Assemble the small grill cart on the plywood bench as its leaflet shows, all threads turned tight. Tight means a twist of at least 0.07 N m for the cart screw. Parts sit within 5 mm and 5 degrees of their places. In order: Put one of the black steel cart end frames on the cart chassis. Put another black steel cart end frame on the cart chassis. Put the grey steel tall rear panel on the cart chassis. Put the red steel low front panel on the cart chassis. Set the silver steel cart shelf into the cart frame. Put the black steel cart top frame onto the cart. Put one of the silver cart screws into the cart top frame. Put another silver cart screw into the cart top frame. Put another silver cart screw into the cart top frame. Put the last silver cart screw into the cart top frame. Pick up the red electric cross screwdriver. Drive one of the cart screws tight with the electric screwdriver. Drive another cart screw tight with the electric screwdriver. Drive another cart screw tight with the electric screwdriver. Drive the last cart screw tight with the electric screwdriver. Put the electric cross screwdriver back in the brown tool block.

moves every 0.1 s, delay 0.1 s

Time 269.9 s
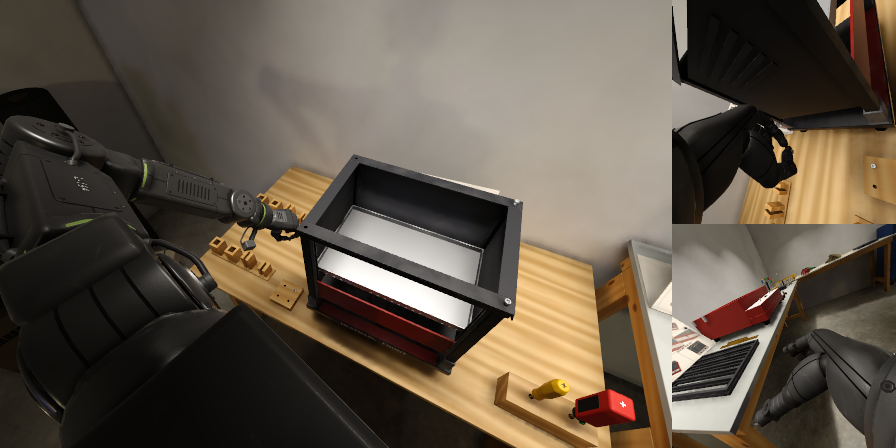C548 R647651205556543571579500439081t513490603i518585605m503589605r489590602l476587586e533620173 L467645372499598518404504472001t515471591i516453592m505462554r491465549l482466544e407551324 E541549

L509430529500505500500
L510430529500505500500
L510430529500505500500
L512431529500505500500
L516432529500504500500
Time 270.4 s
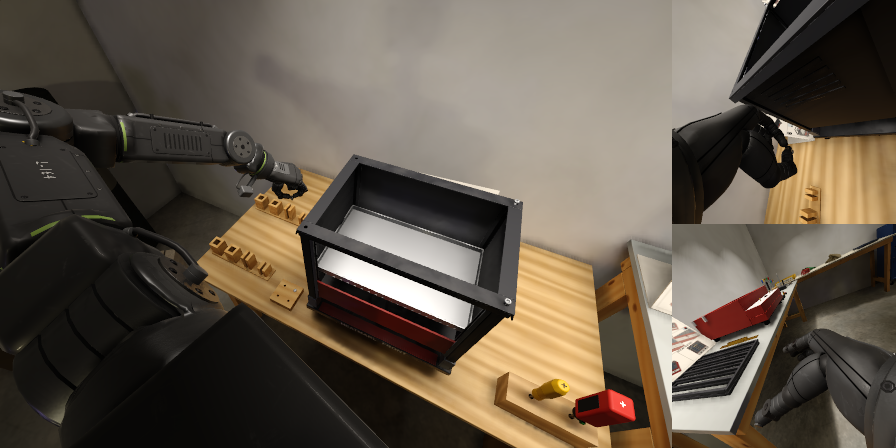C548 R647651205556543571579500439081t513490603i518585605m503589605r489590602l476587586e533620173 L470618384499598518402503478001t515471591i516453592m505462554r491464548l482466544e406542322 E541549

L525437528500502500500
L534444528500498500500
L547457526500492500500
L558471524500487500500
L568484520500483500500
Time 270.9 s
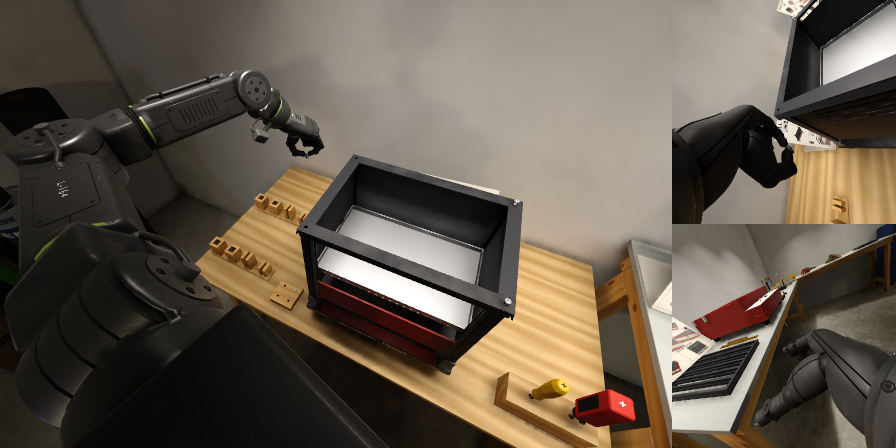C548 R647651205556543571579500439081t513490603i518585605m503589605r489590602l476587586e533620173 L482596396499598518403503477001t515471591i516453592m505463554r491464548l482466544e411553327 E541549

L573493516501481500500
L570501512501482500500
L561508509502485500500
L541515505501490500500
L523520501
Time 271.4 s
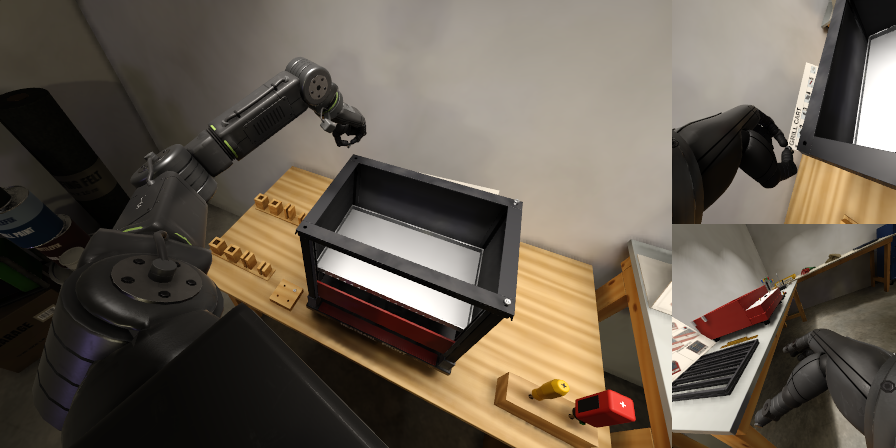C548 R647651205556543571579500438081t513490603i518585605m503589605r489590602l476587586e532620173 L508594402495598516411503455001t515471591i516453592m505463554r491464548l482466544e433570338 E541549

L509516499
L502510498501499500500
L500504499
hold
hold
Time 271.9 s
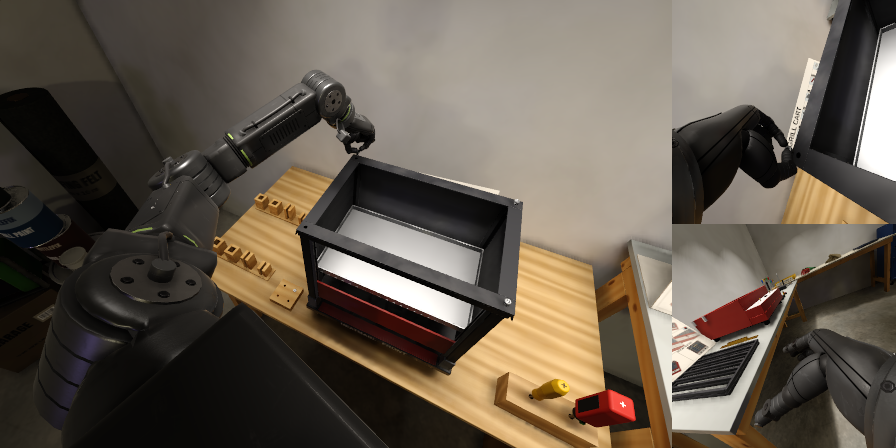C548 R647651205556543571579500439081t513490603i518585605m503589605r489590602l476587586e532620173 L512599403494598517412503452001t515471591i516453592m505463554r491464548l482466544e438573339 E541549

hold
hold
hold
L499499498
hold
hold
L499499498
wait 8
L499501500
L498504501
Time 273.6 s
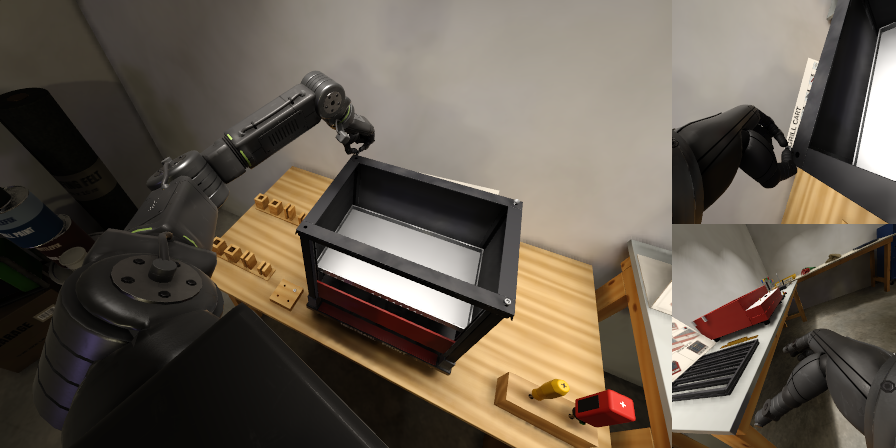C548 R647651205556543571579500439081t513490603i518585605m503589605r489590602l476587586e532620173 L511600402494598517412503452001t515471591i516453592m505463554r491464548l482466544e437573338 E541549

L498505501
L499505500
L499504499
L500503499
L500502499
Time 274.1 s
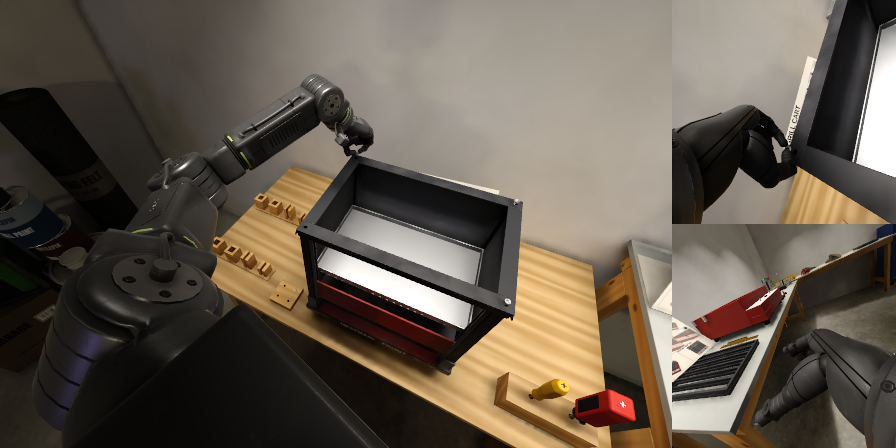C548 R647651205556543571579500439081t513490603i518585605m503589605r489590602l476587586e532620173 L511602403494598517412503452001t515471591i516453592m505463554r491464548l482466544e437574338 E541549

L500502499
hold
hold
L500500499
hold
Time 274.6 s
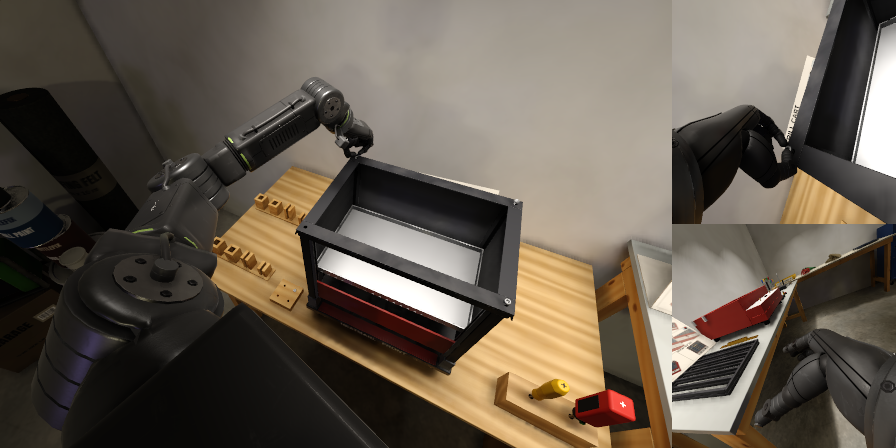C548 R647651205556543571579500439081t513490603i518585605m503589605r489590602l476587586e532620173 L511603403494598517412503452001t515471591i516453592m505463554r491464548l482466544e437574338 E541549

hold
Lt500497499i500502499
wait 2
L499500498i500502499
hold
Lt500499500i500501500
Lm500500501r500501501l501500501
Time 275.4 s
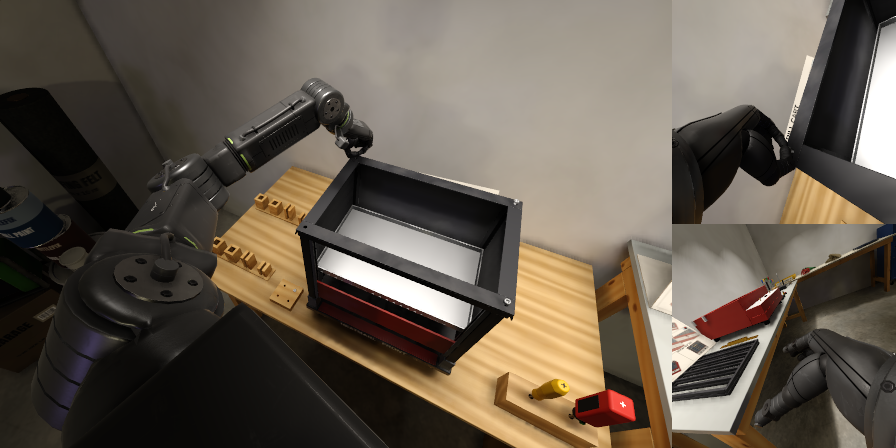C548 R647651205556543571579500439081t513490603i518585605m503589605r489590602l476587586e532620173 L511603403494598517412503452000t515467589i516457591m505463555r492465549l482466545e437574338 E541549

Lm500500502
Lt500499500r500501502
Ll500500501
Lm500500501
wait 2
Lt500501500i500499500m500500502r500500501l500500501
Lt500506501i499493501m500501504r500501503
Lt500509502i499490501m500500504r500502503l500500501
Lt500508501i499490501m500500504r500501503l500500501
Lt500505500i499494500m500500502l500500501
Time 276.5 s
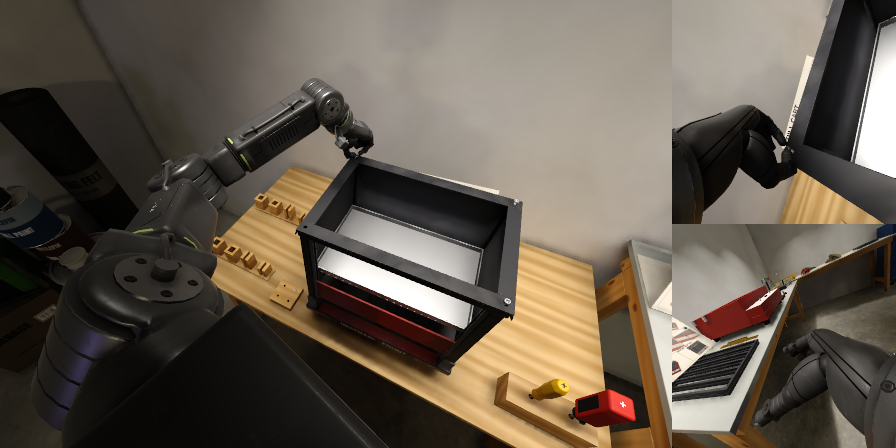C548 R647651205556543571579500439081t513490603i518585605m503589605r489590602l476587586e532620173 L511603403494598517412503452004t515473591i515449592m505463560r492467553l482466547e437574338 E541549

Lm500500502l500500501
Lr500500501l500500501
Ll501501503
L500497499
L500495499
L500491499
L500488498
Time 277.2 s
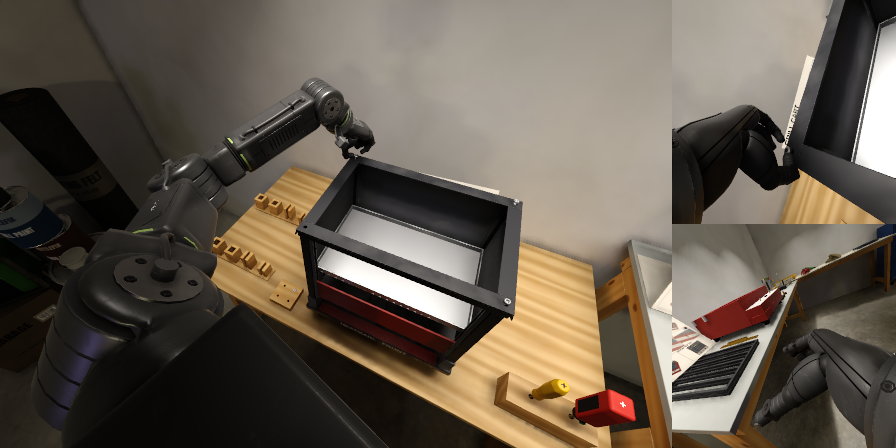C548 R647651205556543571579500439081t513490603i518585605m503589605r489590602l476587586e532620173 L511603403494598517412503452009t515476590i514445592m505463562r492467555l482467550e437574338 E541549

L500484498
L499483498
L499487499
hold
L500496499
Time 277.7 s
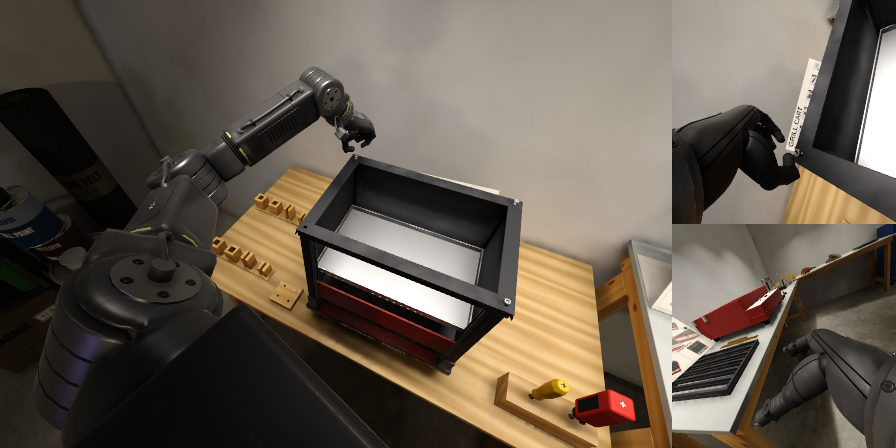C548 R647651205556543571579500439081t513490603i518585605m503589605r489590602l476587586e532620173 L511598403494598517412503452009t515476590i514445592m505463562r492467555l482467550e438573339 E541549

hold
hold
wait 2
L500497499
L499488499
L497479498500501500500
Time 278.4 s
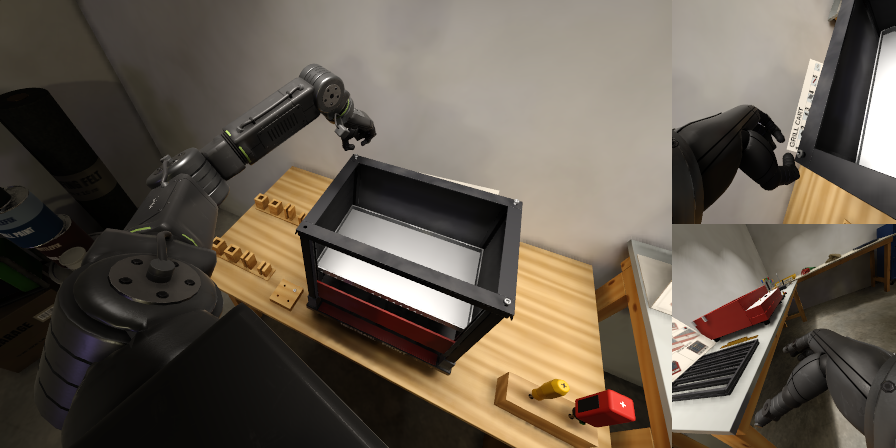C548 R647651205556543571579500439081t513490603i518585605m503589605r489590602l476587586e532620173 L511596403494598517412503452009t515476591i514445592m505463562r492467555l482467550e438572339 E541549

L483476495500505500500
L466479492500509500500
L448489489500513500500i500501500
L436498486500516500500
L431508484500517499500
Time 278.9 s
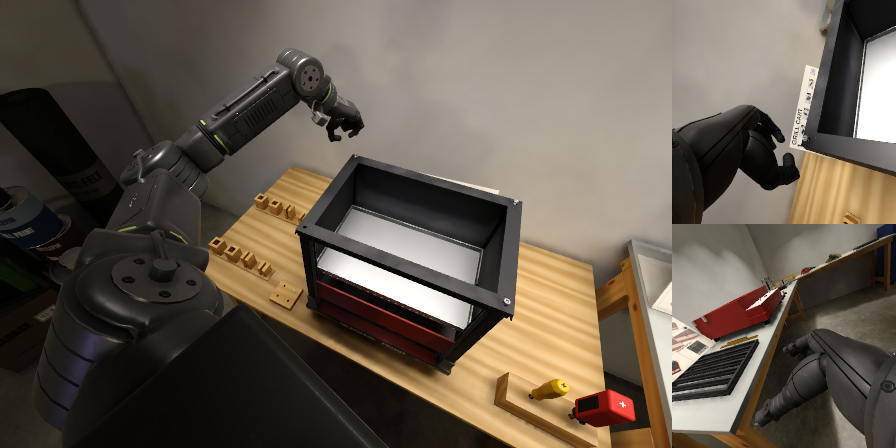C548 R647651205556543571579500439081t513490603i518585605m503589605r489590602l476587586e532620173 L497590400496598518407503463009t515476590i515445592m505463562r492467555l482467550e426567335 E541549

L432516482500517499500
L440528480500514500500
L451539477500510500500
L465550476
L475559476500500501500
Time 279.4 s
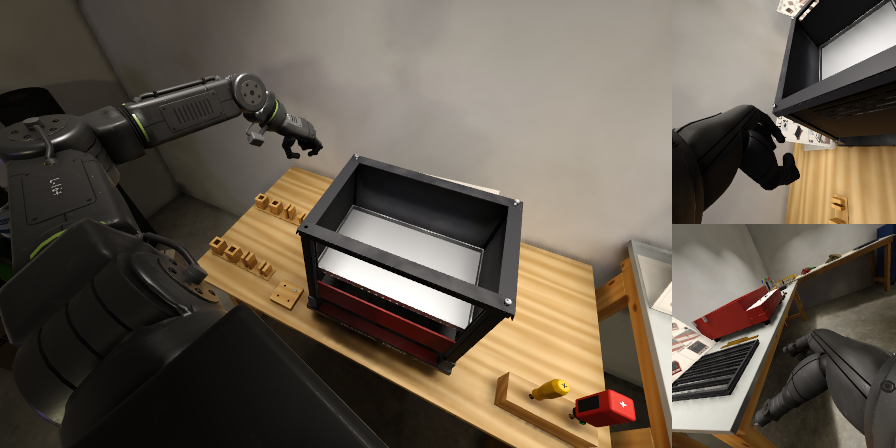C548 R647651205556543571579500439081t513490603i518585605m503589605r489590602l476587586e533620173 L477600393500598518402504480009t515476591i515446592m505463562r492467555l482467550e410551326 E541549

L483565476499497501500
L488567476499495501500
L491568476500495500500
L492568475500495500500
L493568475500495500500
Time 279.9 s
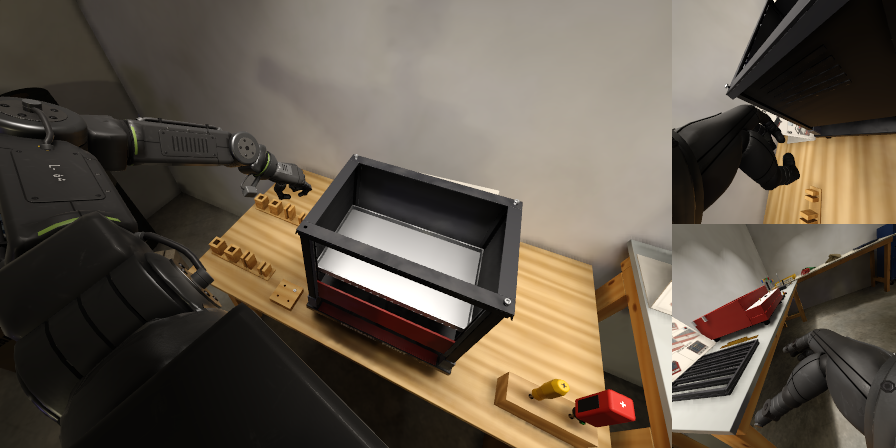C548 R647651205556543571579500439081t513490603i518585605m503589605r489590602l476587586e533620173 L471629384499598518403504476009t515476591i515446592m505463562r492467555l482467550e407547324 E541549

L493568475500495500500
L494568476500495500500
L494568476500495500500
L493569475500495501500
L493568475500495501500
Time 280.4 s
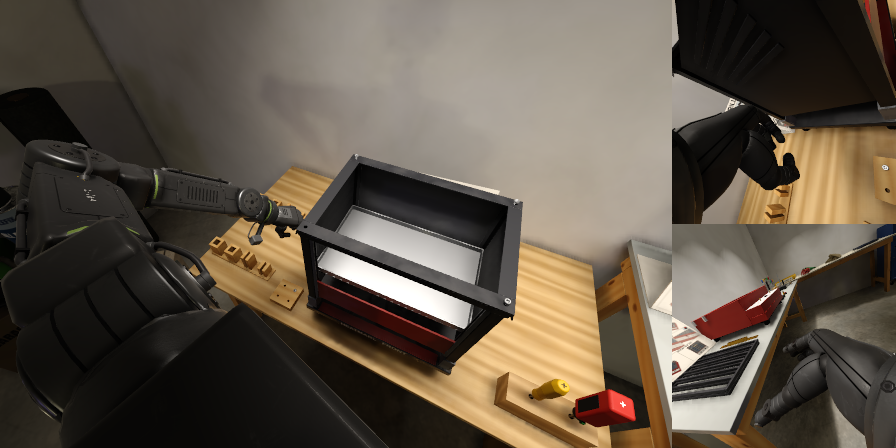C548 R647651205556543571579500439081t513490603i518585605m503589605r489590602l476587586e533620173 L468653375499599517405504470009t515476591i515446592m505463562r492467555l482467550e408559324 E541549

L493568475501496500500
L494568476501496500500
L493569476501495500500
L492567477500495501500e513563465
L493560478500495501500e515558464
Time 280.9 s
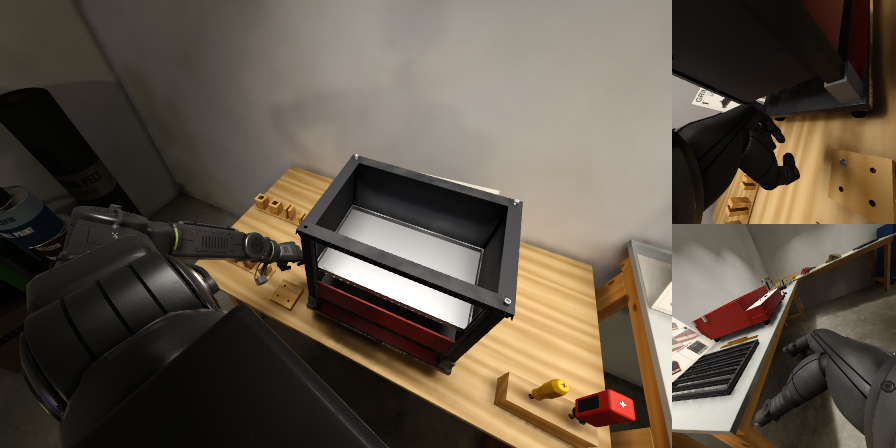C548 R647651205556543571579500439081t513490603i518585605m503589605r489590602l476587586e533620173 L466681366497598517407504464009t515476591i515446592m505463562r492467555l482467550e410581317 E541549

L494550481500496500500e516548467
L496533487e512532477
Le507517487
hold
hold
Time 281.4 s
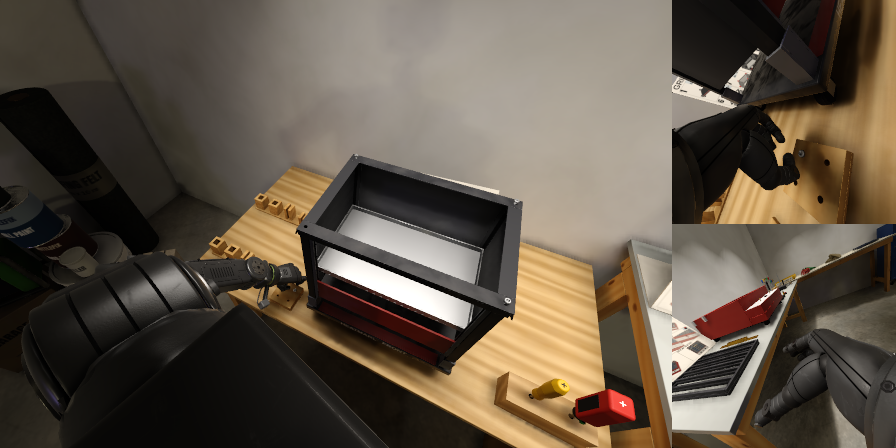C548 R647651205556543571579500439081t513490603i518585605m503589605r489590602l476587586e533620173 L464697361497599517408504460009t515476591i515446592m505463562r492467555l482467550e416599305 E541549

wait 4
L501499500
hold
hold
hold
L500500500
hold
hold
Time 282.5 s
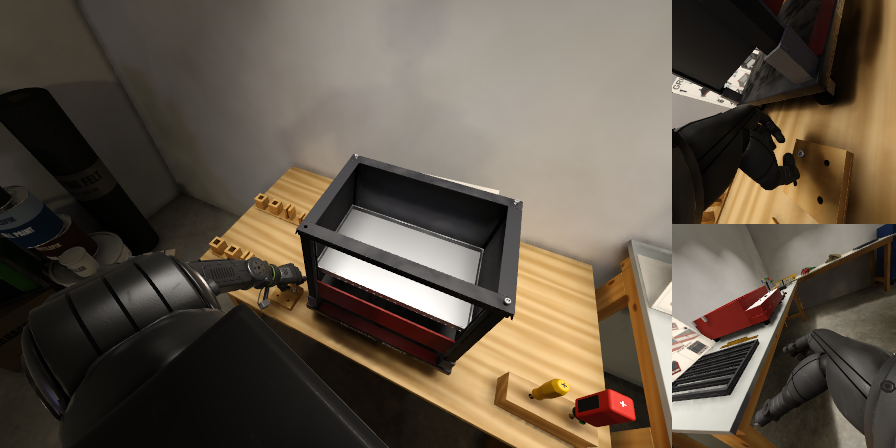C548 R647651205556543571579500439081t513490603i518585605m503589605r489590602l476587586e533620173 L464697361497598517408504460009t515476591i515446592m505463562r492467555l482467550e416599305 E541549

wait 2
L500510502500500501500
L501519503
L501524503
L501522501
L500516499
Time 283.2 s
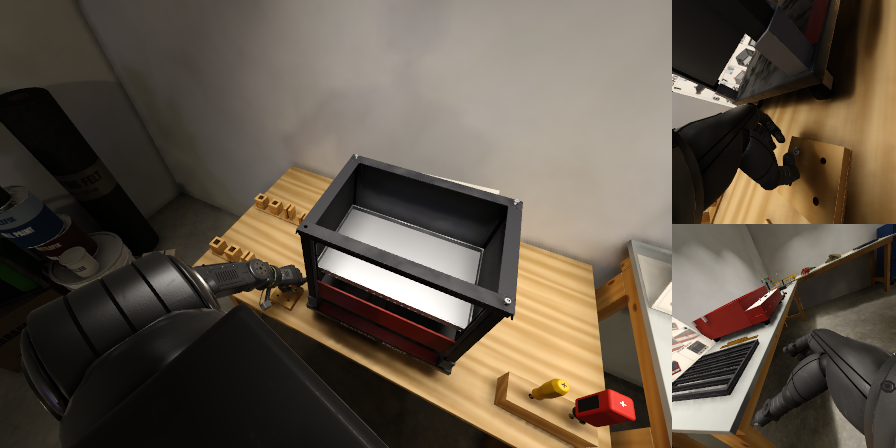C548 R647651205556543571579500439081t513490603i518585605m503589605r489590602l476587586e533620173 L465701362496598517408503460009t515476591i515446592m505463562r492467555l482467550e420604303 E541549

L500510499
L500505499
L500502499
hold
Lt500499500
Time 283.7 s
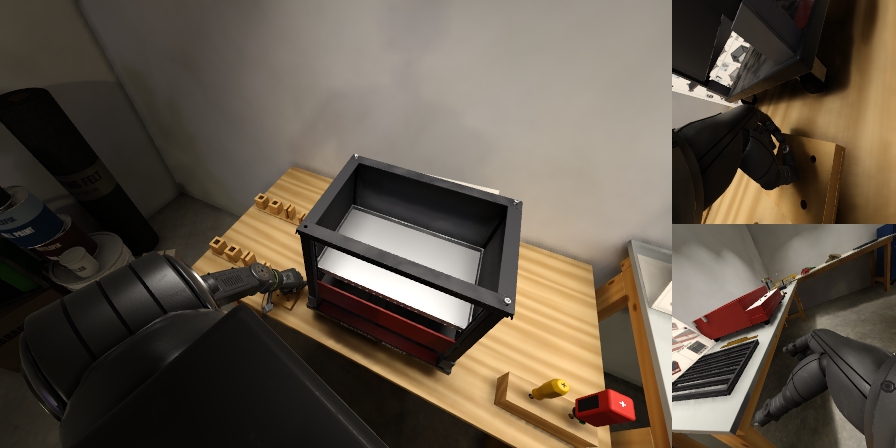C548 R647651205556543571579500439081t513490603i518585605m503589605r489590602l476587586e533620173 L465706362496598517408503460008t515475590i515446591m505463562r492467555l482467550e425608302 E541549

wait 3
L499502499t500498500i500502500
Lt500496500i501505500
hold
hold
Li500504501
Lt500499501i500504501
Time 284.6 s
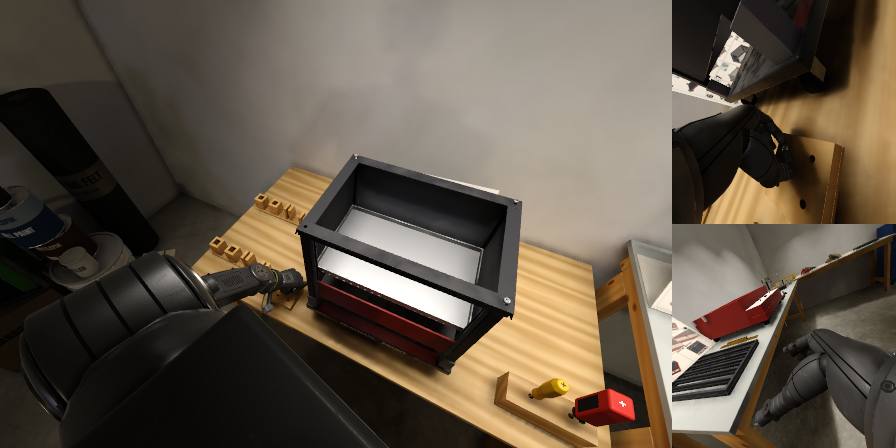C548 R647651205556543571579500439081t513490603i518585605m503589605r489590602l476587586e533620173 L464706362496598517408503460002t514472590i516450591m505463562r492467555l482467550e425609302 E541549

Lt500504501
Lt500501500i500499500
Lt500497499i500502499m500500498r500499499l500500498
Lm500500497r500500497
L500501499
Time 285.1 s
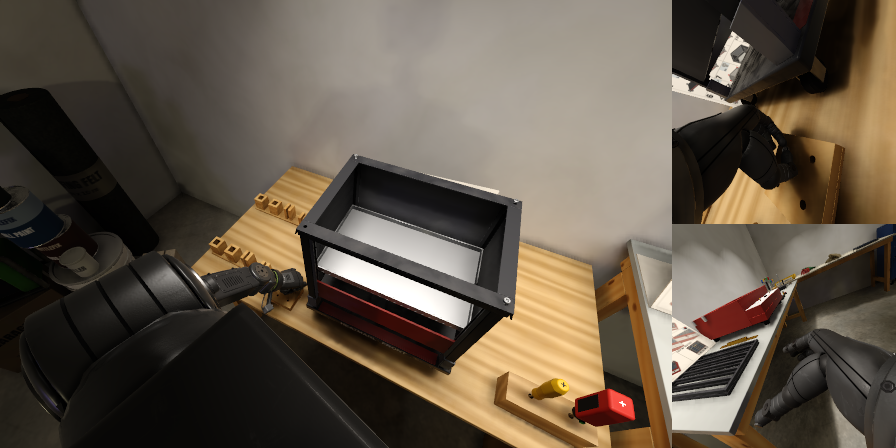C548 R647651205556543571579500439081t513490603i518585605m503589605r489590602l476587586e533620173 L465706362496598517408503460001t514472590i516452590m505463562r492466555l482467549e425609302 E541549

L500500499t501497499i501503499m500500497r500500498l501500498
L500498499m500500497r500500498
L500497499i501504499r500500498l501500498
L500495499
L500494499i500503499m500500497r500499498l500500498
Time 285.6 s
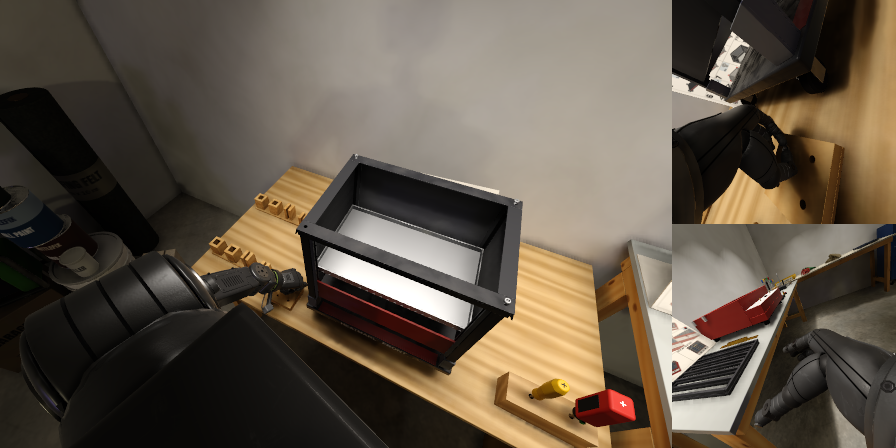C548 R647651205556543571579500439081t513490603i518585605m503589605r489590602l476587586e533620173 L465705362496598517408503460001t515472590i516452591m505463557r492467551l483467547e424608302 E541549

L500494500t500498499i500502499m500500498
Lm500500499l500499499
L500498500m500500501r500499500l500499500
hold
hold
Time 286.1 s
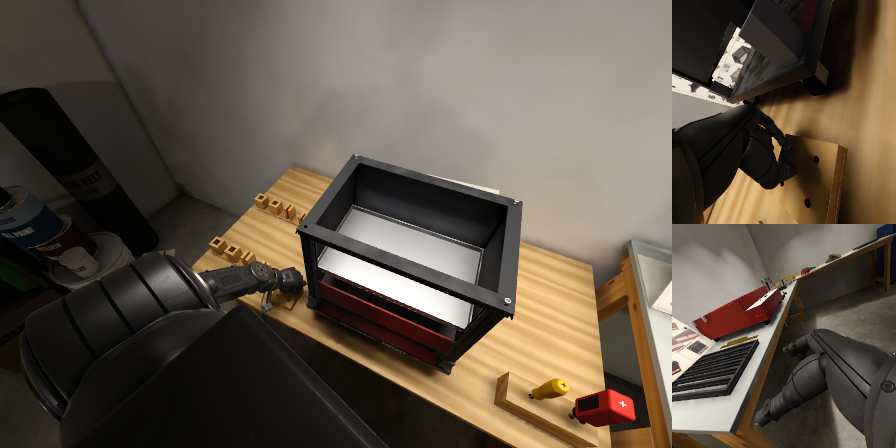C548 R647651205556543571579500439081t513490603i518585605m503589605r489590602l476587586e533620173 L465704362496598517408503460001t515472590i516453591m505463555r492466550l482466545e423607302 E541549

L500492500
L500483500
L500467501
L501453501
L501441502500501500500
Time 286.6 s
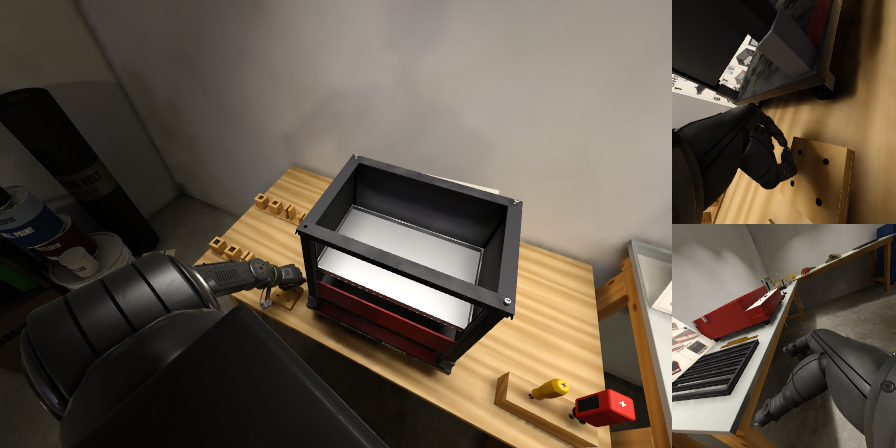C548 R647651205556543571579500439081t513490603i518585605m503589605r489590602l476587586e533620173 L465698362495598517408503460001t515472590i516453591m505463556r492465550l482466545e419603304 E541549

L501433504500503500500t500497499i500503498m500500501r500500501
L500428506500504500500t500496499
L499425508499505500500i501504498m500500499r499500500
L498424509499505500500t501495498r499499499l500500499
L500423510499505500500r500499498
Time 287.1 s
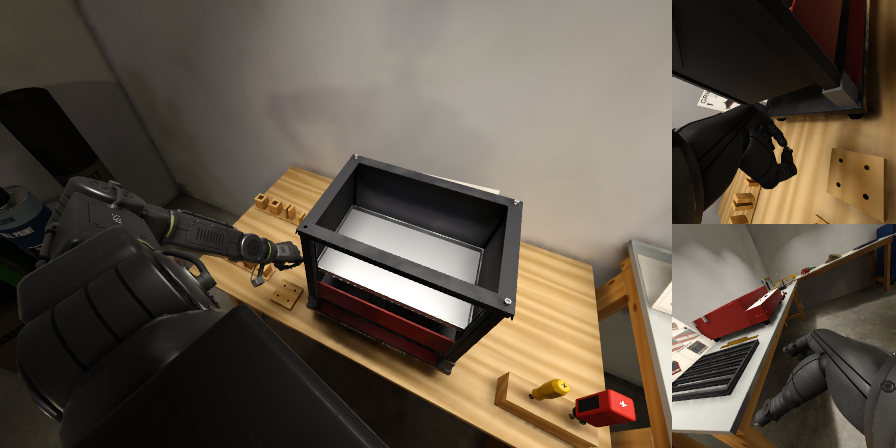C548 R647651205556543571579500439081t513490603i518585605m503589605r489590602l476587586e533620173 L465671365496598518407503464001t514472590i516453591m505463556r492465550l482466545e410572321 E541549

L501423510499505500500m500499499
L503422511499506500500
L503422511500506500500
L503423511500506499500
L502424511500506499500
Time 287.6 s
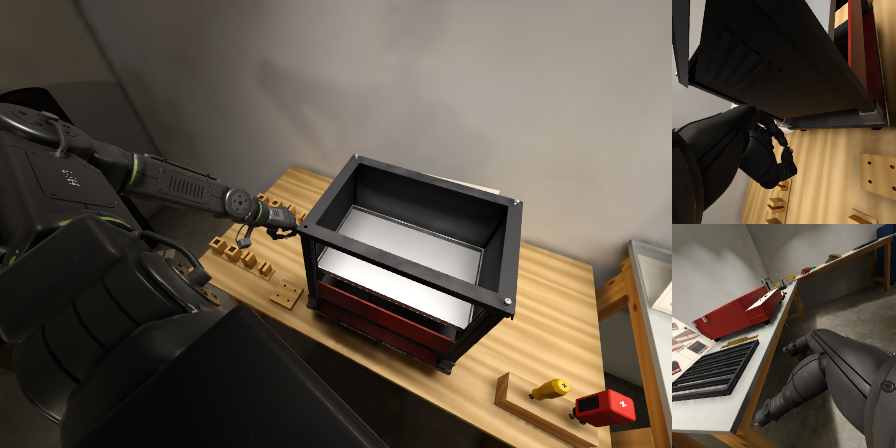C548 R647651205556543571579500439081t513490603i518585605m503589605r489590602l476587586e533620173 L465641370497598518404502471001t514471590i516453591m505462555r492464549l482466544e406547323 E541549

L502424511500506499500
L502423511500506499500
L503423509499507500500
L507425502499510500500
L512430491499513500500
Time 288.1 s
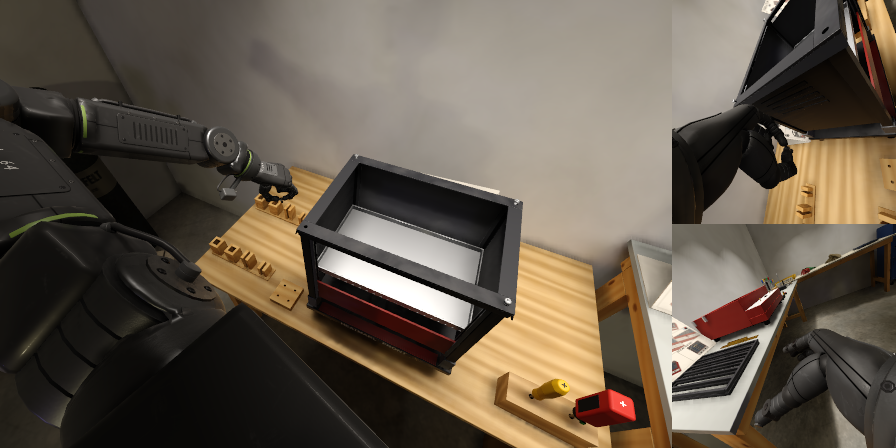C548 R647651205556543571579500439081t513490603i518585605m503589605r489590602l476587586e533620173 L466611374499598518402503479001t514471590i516453591m505462555r492464549l482466544e402531316 E541549

L520444473500517500500
L528460456500520500500
L533478443500523500500
L535491437500523499500
L533502439499522499500
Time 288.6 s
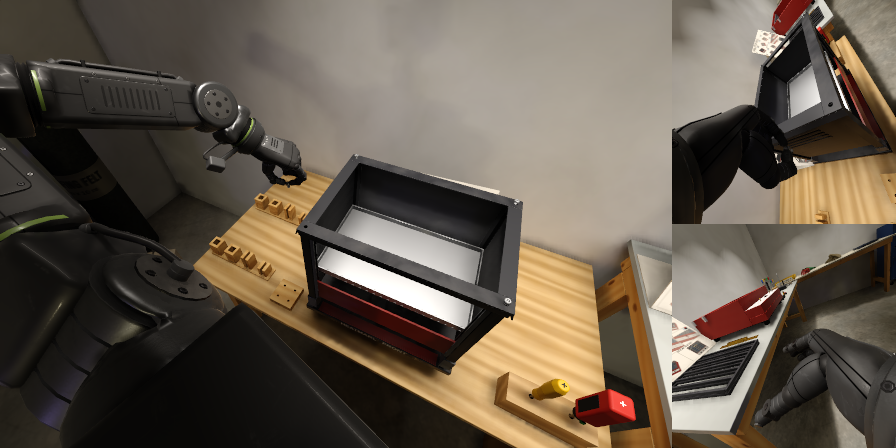C548 R647651205556543571579500439081t513490603i518585605m503589605r489590602l476587586e533620173 L475593361503598518400502504001t514471590i516453591m505462555r492464549l482466544e400524309 E541549

L529510447499519499500e503501505
L520518463499513500500e504504509
L511521479
L505517491
hold
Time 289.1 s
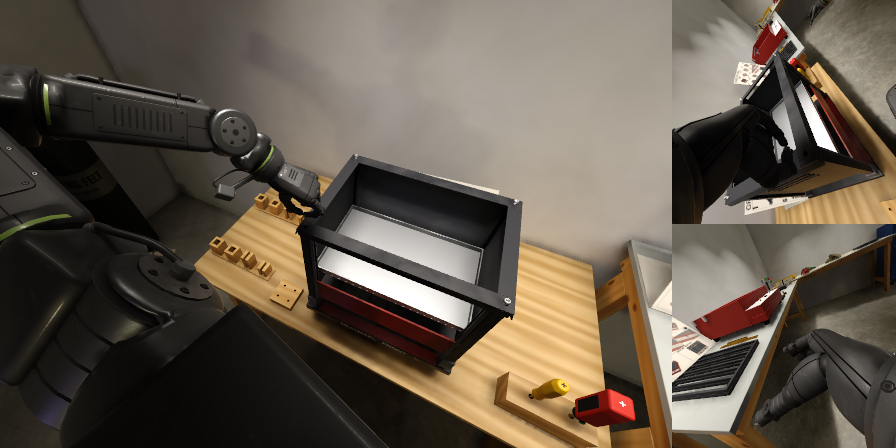C548 R647651205556543571579500439081t513490603i518585605m503589605r489590602l476587586e533620173 L484598345507598516403502524001t514471590i516453591m505462555r492464549l482466544e401525311 E541549

hold
hold
hold
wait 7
L499501499
L497503499
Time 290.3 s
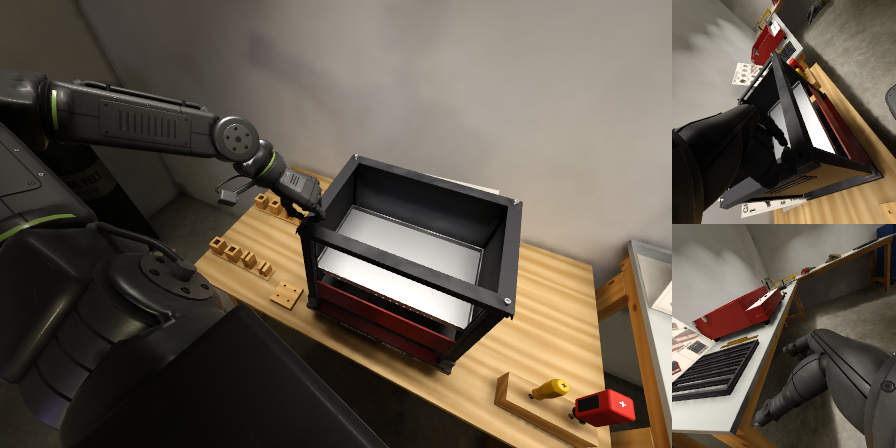C548 R647651205556543571579500439081t513490603i518585605m503589605r489590602l476587586e533620173 L484599344507598516403503524001t514471590i516453591m505462555r492464549l482466544e401526311 E541549

L496504499
L496504498
L497504498
L498504499
L499503499
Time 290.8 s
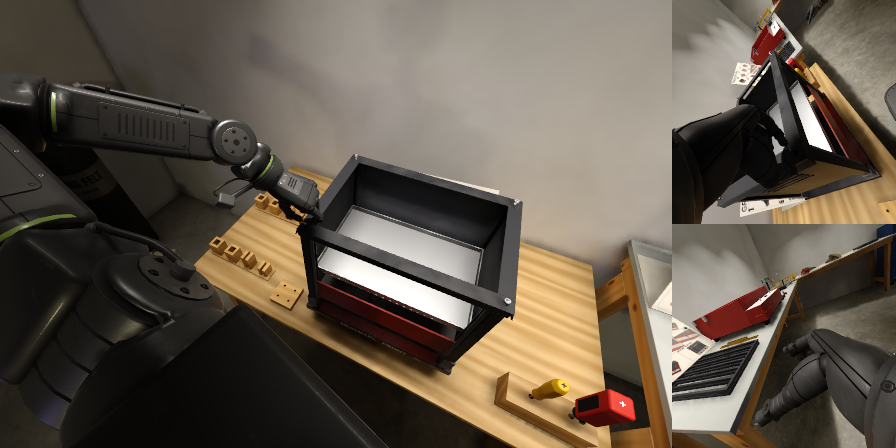C548 R647651205556543571579500439081t513490603i518585605m503589605r489590602l476587586e533620173 L483601344507598516403503524001t514471590i516453591m505462555r492464549l482466544e401526311 E541549

L500503499
L500503499
hold
L500502499
hold
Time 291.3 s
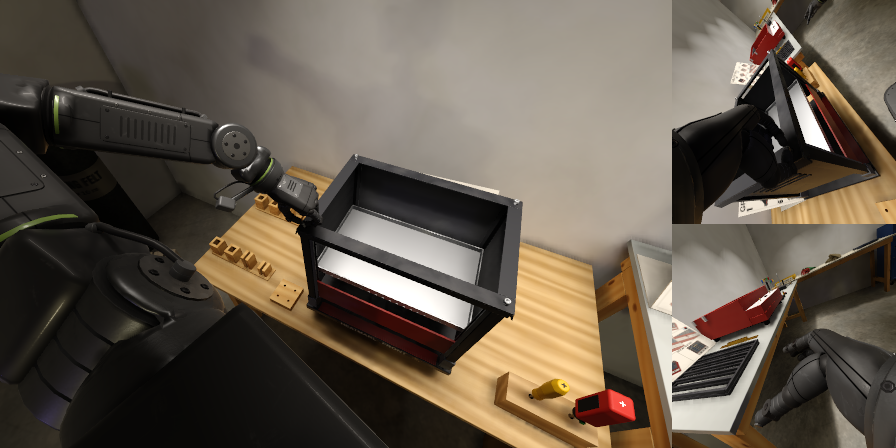C548 R647651205556543571579500439081t513490603i518585605m503589605r489590602l476587586e533620173 L482602344507598516403503524001t514471590i516453591m505462555r492464549l482466544e401526311 E541549

hold
hold
hold
hold
L500500499
hold
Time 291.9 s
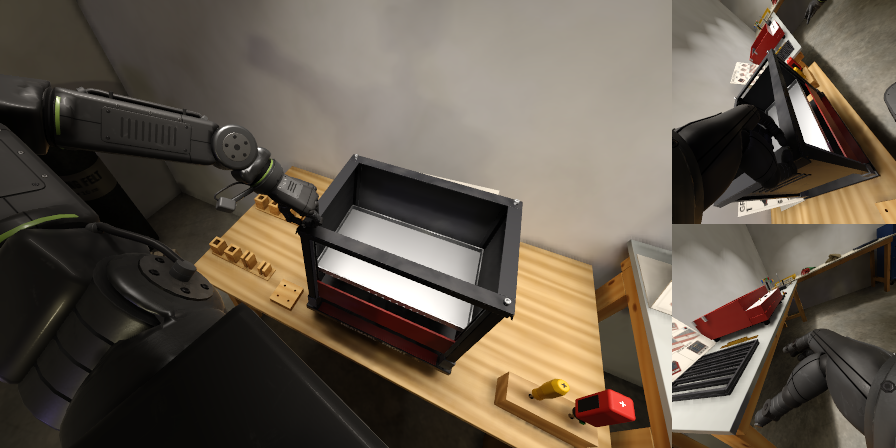C548 R647651205556543571579500439081t513490603i518585605m503589605r489590602l476587586e533620173 L482603344507598516403503524001t514471590i516453591m505462555r492464549l482466544e401526312 E541549

hold
L500501499
L500502499
L500503499
hold
L500502499
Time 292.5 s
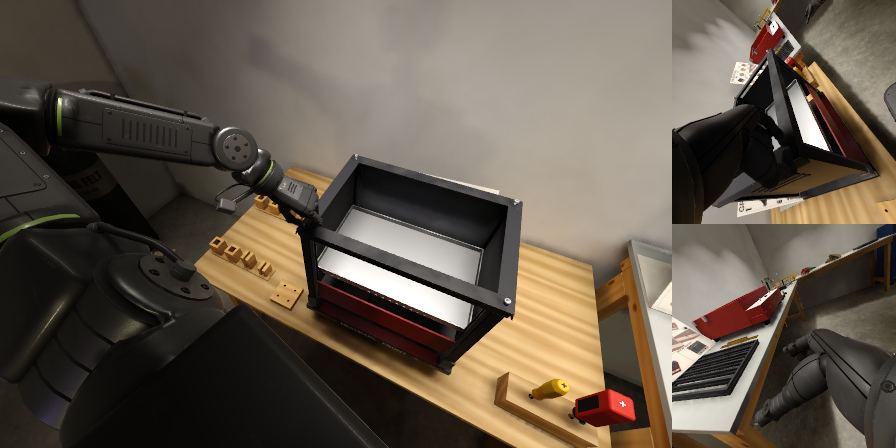C548 R647651205556543571579500439081t513490603i518585605m503589605r489590602l476587586e533620173 L482604344507598516403503524001t514471590i516453591m505462555r492464549l482466544e401527312 E541549

hold
L500501499
hold
Lt502496499m500500499l500499499
hold
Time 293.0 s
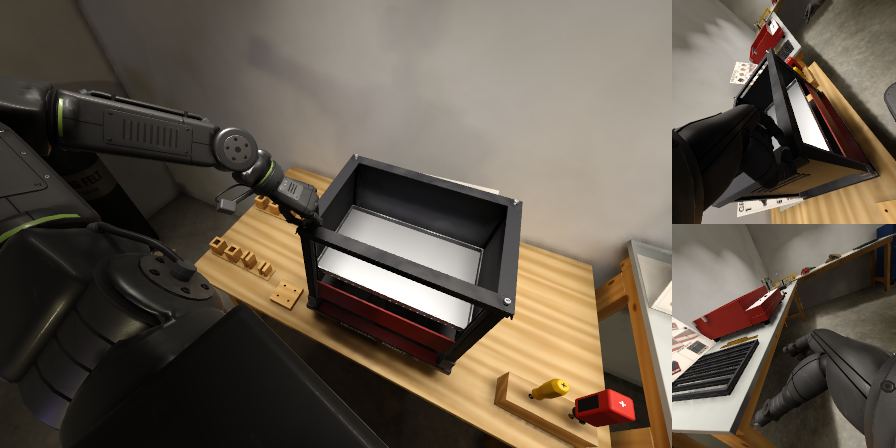C548 R647651205556543571579500439081t513490603i518585605m503589605r489590602l476587586e533620173 L482604344507598516403503524001t514471590i516452591m505462555r492464549l482466544e401527312 E541549

L500501499
hold
L500502499
hold
hold
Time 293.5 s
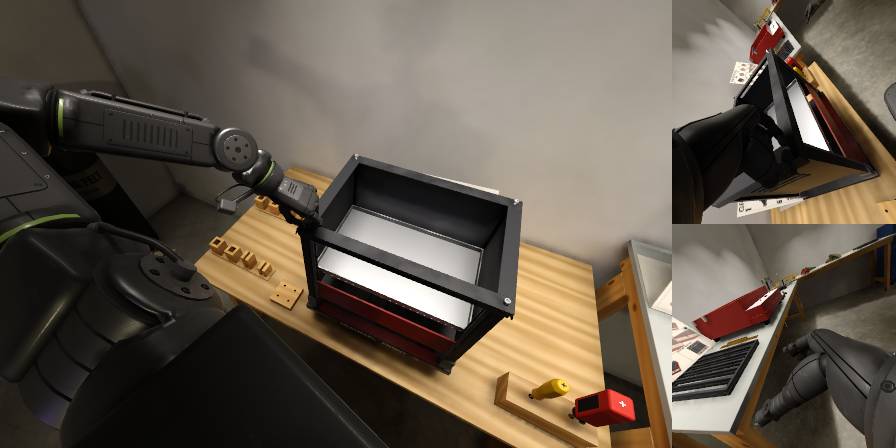C548 R647651205556543571579500439081t513490603i518585605m503589605r489590602l476587586e533620173 L482604344507598516403503524001t514471590i516452591m505462554r492464549l482465544e401527312 E541549

hold
L500501499
L500499499
hold
L500498499
hold
Lt501497499i500503499m500501501l500501501
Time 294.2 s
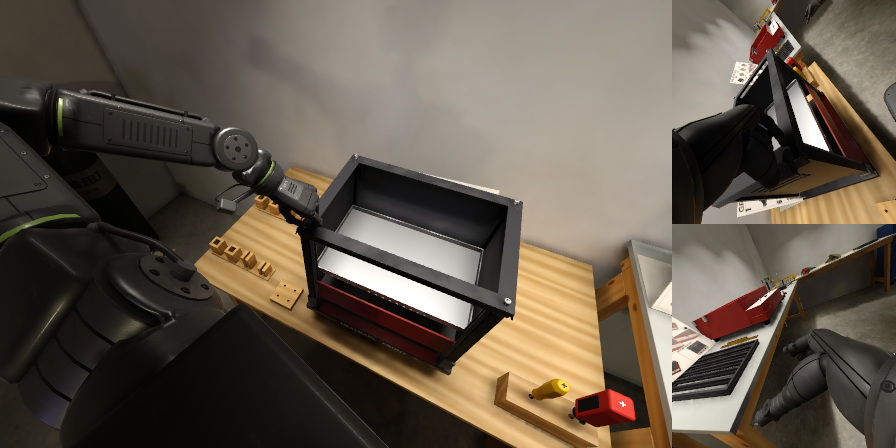C548 R647651205556543571579500439081t513490603i518585605m503589605r489590602l476587586e533620173 L482604344507598516403503524001t515471590i516453591m505462554r492464549l482465544e401527312 E541549

Lm500501502r500501501
Ll501501502
Lm500500502r500501502
hold
L500501499
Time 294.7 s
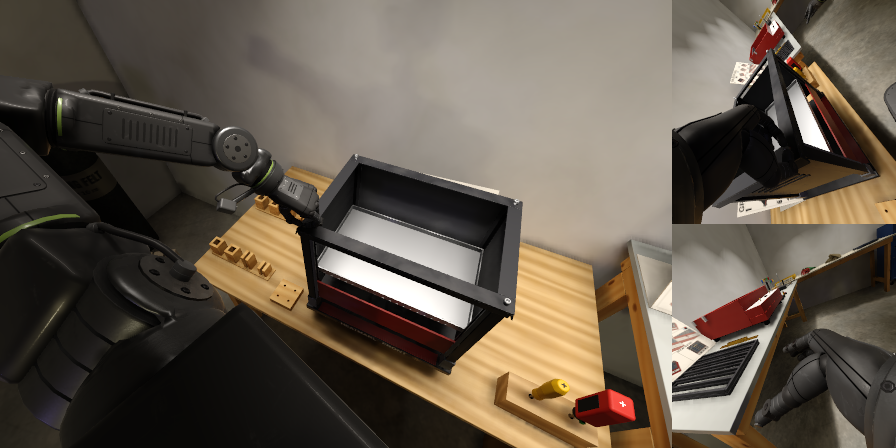C548 R647651205556543571579500439081t513490603i518585605m503589605r489590602l476587586e533620173 L482603344507598516403503524001t516472591i516453592m505463556r492465550l482466545e401527312 E541549

L500503499
L500503499500500502500
L501503499501500505500
L501502499500500508500t499498499
L502501500498500509500
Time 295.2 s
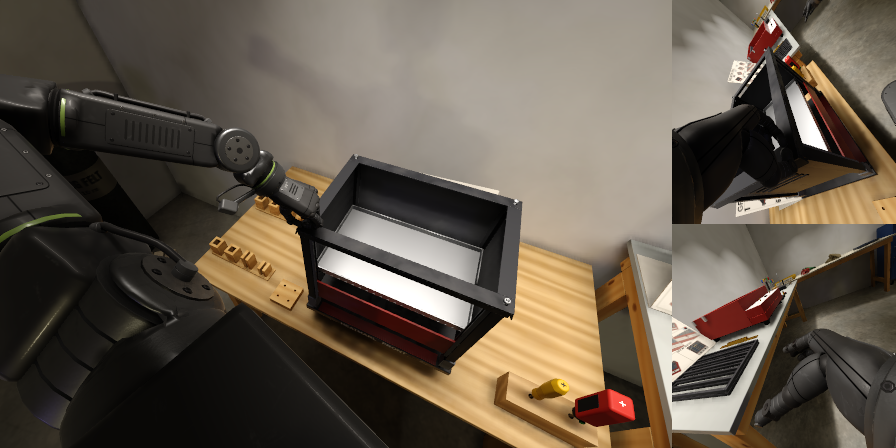C548 R647651205556543571579500439081t513490603i518585605m503589605r489590602l476587586e533620173 L482604344504599517403500524000t515470590i516453591m505463557r492465551l482466546e401527313 E541549

L502501501495500507500
L501501502492500503500
L500500502491500497500t500497499
L499500502492499492500i500503499m500500499r500499499
L498501502494499489500t500496499l500499499
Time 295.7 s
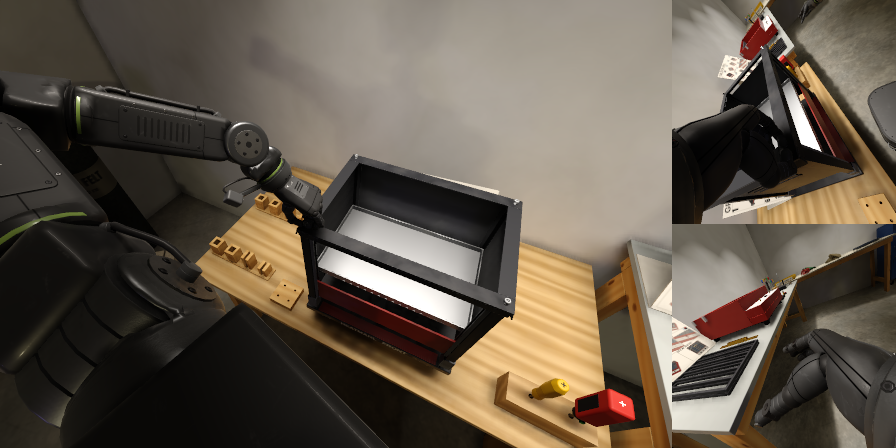C548 R647651205556543571579500439081t513490603i518585605m503589605r489590602l476587586e533620173 L483604344500600507403498524000t515470590i516454591m505463556r492465551l482466546e403529316 E541549

L498501502498499488500t501496499m500500498r499499498
L498501502502499488500
L498501501506499489500l500500499
L498501500509499491500
L498501500511499494500
